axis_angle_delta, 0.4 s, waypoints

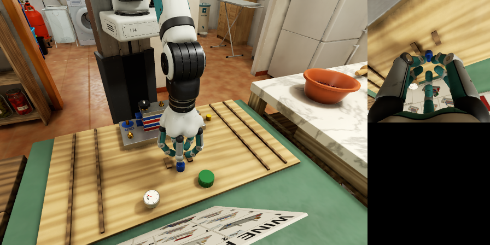R 631 -156 93, 0 0 -100, 100 -9 0, 27, tips 0 -22 147, 21 -7 147, 12 17 147, -12 17 146, -21 -7 146. Base. Camera 914 -370 481, -61 48 -63, 60 80 3

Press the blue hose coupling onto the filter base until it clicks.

position: 0.0 0.1 -3.9; gripper: 2.0; thumb: 0.0 0.3 0.0; index: -0.3 0.0 -0.1; middle: -0.1 -0.2 0.0; ring: 0.1 -0.2 0.0; little: 0.3 0.1 0.0
